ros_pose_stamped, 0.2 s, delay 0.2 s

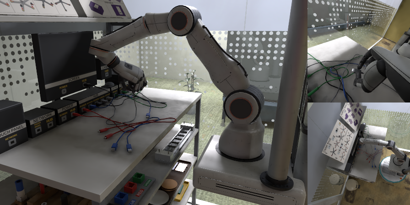R 614 -219 83, 17 -37 -91, -92 -39 -1, 2, tips 23 49 155, 26 82 157, 9 64 89, -14 62 79, -32 60 72. Base. Camera 2 884 415, 39 -87 -30, -91 -41 -1
pose: {position: {x: 0.6137, y: -0.2189, z: 0.0825}, orientation: {x: 0.815, y: -0.540, z: 0.179, w: 0.110}}
gripper: {position: 0.0025}
thumb: {thumb_x: 0.0231, thumb_y: 0.0493, thumb_z: 0.1550}
index: {index_x: 0.0265, index_y: 0.0819, index_z: 0.1572}
middle: {middle_x: 0.0092, middle_y: 0.0641, middle_z: 0.0890}
ring: {ring_x: -0.0145, ring_y: 0.0615, ring_z: 0.0787}
little: {little_x: -0.0318, little_y: 0.0599, little_z: 0.0715}
base: {forward: 0.0000, left: 0.0000, turn_left: 0.000}

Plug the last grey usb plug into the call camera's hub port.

pose: {position: {x: 0.5854, y: -0.2232, z: 0.0455}, orientation: {x: 0.730, y: -0.658, z: 0.137, w: 0.123}}
gripper: {position: 0.0000}
thumb: {thumb_x: 0.0254, thumb_y: 0.0640, thumb_z: 0.1479}
index: {index_x: 0.0286, index_y: 0.0680, index_z: 0.1492}
middle: {middle_x: 0.0093, middle_y: 0.0641, middle_z: 0.0891}
ring: {ring_x: -0.0147, ring_y: 0.0618, ring_z: 0.0783}
little: {little_x: -0.0316, little_y: 0.0600, little_z: 0.0718}
base: {forward: 0.0001, left: 0.0000, turn_left: 0.000}
